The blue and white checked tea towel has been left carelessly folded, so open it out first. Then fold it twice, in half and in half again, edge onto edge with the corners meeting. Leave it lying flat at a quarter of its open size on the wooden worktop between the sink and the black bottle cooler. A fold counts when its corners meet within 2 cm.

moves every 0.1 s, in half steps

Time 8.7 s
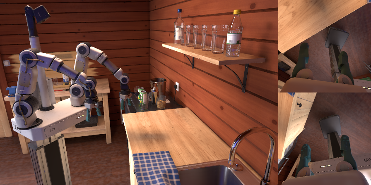C518 R431620516501600500442500419072e362531512 L474631578500600500442500419072e412531582

R496498500 L496498500500500500460
L501502494500498500500
L507506485500496498500
L517516468500490496500
L528526453500484496500
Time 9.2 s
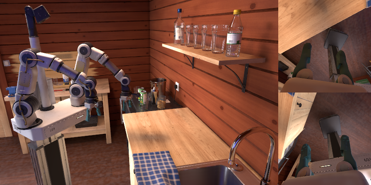C518 R431620516501600500442500419072e362531512 L476634574501600500446500416048e414532581

L541536436497478494500
L548544424497474494500
L553548417497472492500
L553548415499472492500
L553548415499472492500
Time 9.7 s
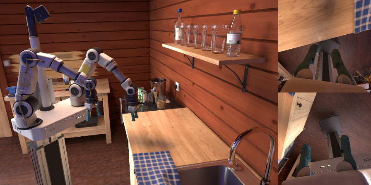C518 R431620516501600500442500419072e362531512 L489645555505600500466502406032e429539574

L555548415497472492500
L555548415497472490500
L553548415497472490500
L553550415497472490500
L555550415497470492500
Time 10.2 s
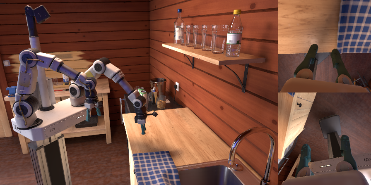C518 R431620516501600500442500419072e361531512 L503658535511599501489502401032e441553560

L557548415497470492500
L555548415497472492500
L551546421497474490500
L546540430497476492500
L535530447497480492500
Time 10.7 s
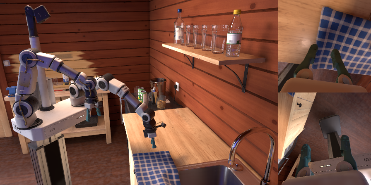C518 R431620516501600500442500419072e361531512 L517669516515599502512501401032e448576547

L523520462499488494500
L512510479500494496500
hold
hold
hold
hold
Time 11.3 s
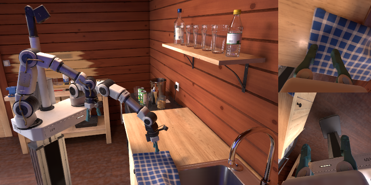C518 R431620516501600500442500419072e361531512 L519672512517598503516500401032e449584545

hold
L496496500
hold
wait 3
L498502500
L498506498500498498500
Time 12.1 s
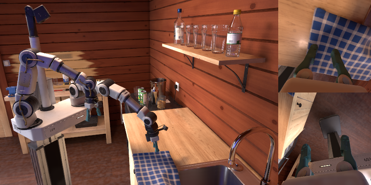C518 R431620516500600500442500419072e361531512 L519672512517598503516500401032e449584544

L498510496
L497510494500500498500
L497508494
L498508496500500498500
L498508496
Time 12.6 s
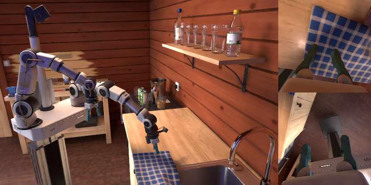C518 R431620516500600500442500419072e361531512 L519674511518598503516500401032e449587544

L498510496500500498500
L498510496500500498500
L498510496
L498508496500500498500
L498508496
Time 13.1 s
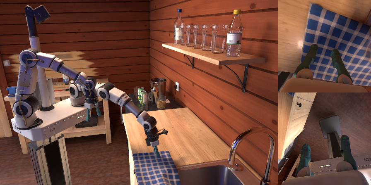C518 R431620516500600500442500419072e361531512 L519677510520598503517500401032e449589543

L498508496502500498500
L498510498
L498510498500500498500
L496510500
L496510500
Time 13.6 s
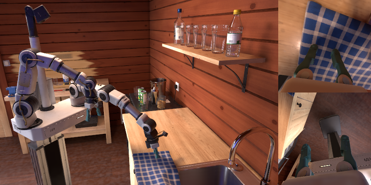C518 R431620516500600500442500419072e361531512 L519680509521598503517500401032e449592543

L498510500
L498510500
L498510500
L496510502
L498510500
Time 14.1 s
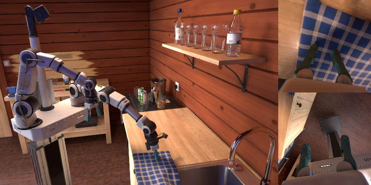C518 R431620516500600500442500419072e361531512 L519684509521598503517500401032e449595543

L498510500
L498510500
L496510502
L496498500
hold
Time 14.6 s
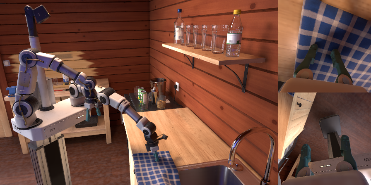C518 R431620516501600500442500419072e361531512 L519685509521598503517500401032e449597543

L498498500
hold
hold
hold
L498498502
L497500510
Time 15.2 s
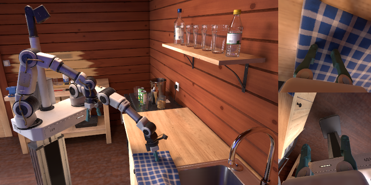C518 R431620516500600500442500419072e361531512 L519685509521598503517500401032e449597543

L496500524
L494502543
L495502559
L494502573
L493502581
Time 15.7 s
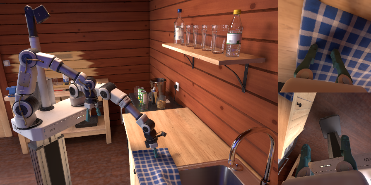C518 R431620516501600500442500419072e361531512 L519685519521598503516499401032e450588545

L492502589
L490502593
L490502595
L492502597
L492502595
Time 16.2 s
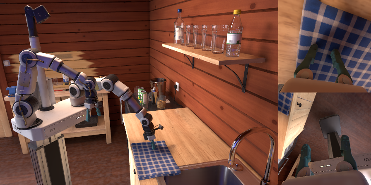C518 R431620516500600500442500419072e361531512 L517685541521598503516499401032e453578555

L492502593
L492502591
L492502591
L491502585
L493502579
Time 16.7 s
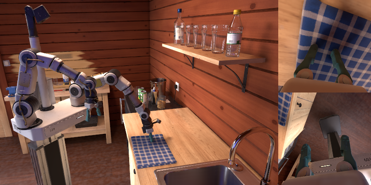C518 R431620516500600500442500419072e362531512 L516685562521598503517500401032e456573567

L494502565
L495502553
L495502531
L497502514
hold
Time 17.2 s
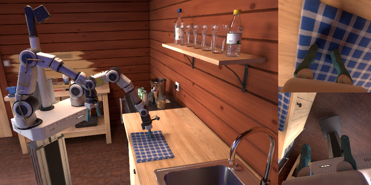C518 R431620516500600500442500419072e362531512 L515685573521598503517500401032e457572573

hold
L493496495
L491490485
L485480469
L480470456500500502500
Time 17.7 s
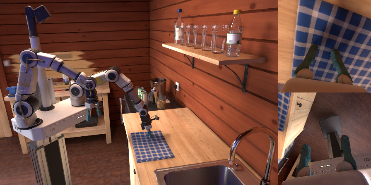C518 R432620516500600500442500419072e362531512 L513683569521598503517500401032e456570571

L471468440500502504500
L468476433501500506500
L465486425499500510500
L465496421497502512500
L463502417497502512500
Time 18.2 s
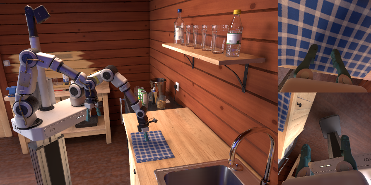C518 R431620516500600500442500419072e361531512 L506679551513599502516500401032e451566562

L461504419499502512500
L459504419499500514500
L461504419497500514500
L465504427497502512500
L471504438499502510500
